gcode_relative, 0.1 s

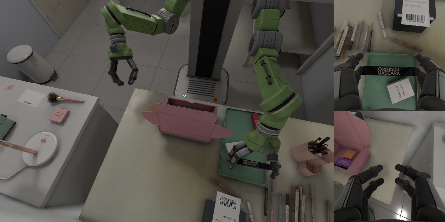R 527 -320 154, 72 23 -66, 31 -95 0, 26, tips 18 -21 147, 18 21 146, -18 21 146, -18 -21 146. L 751 203 74, 56 -1 -83, -1 -100 0, 118, tips 18 67 147, 18 -67 147, -18 -70 146, -18 68 146. Base. Camera 888 -16 691, -43 -17 -89, -22 97 -8

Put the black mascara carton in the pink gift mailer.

T1 G91 G1 X0.0 Y0.0 Z0.0 A0.0 B0.0 C0.0 S26.0
T2 G91 G1 X-15.2 Y6.3 Z9.3 A0.0 B0.0 C0.0 S118.1
T2 M100 (middle) 0.0 1.0 0.2
T2 M100 (ring) 0.0 -1.5 0.8
